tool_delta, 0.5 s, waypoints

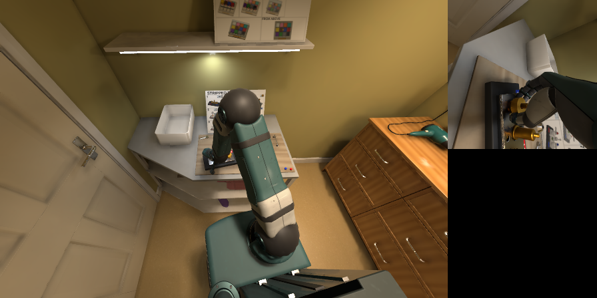R -70 752 526, 23 92 31, -80 -1 60, 32, tips 15 21 124, 24 68 126, 7 68 126. Base. Head -12 52. Camera 821, 0 78 62, 100 0 0

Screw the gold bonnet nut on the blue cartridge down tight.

R498498501509559584482t502515497i499493498m499492496 B500500500
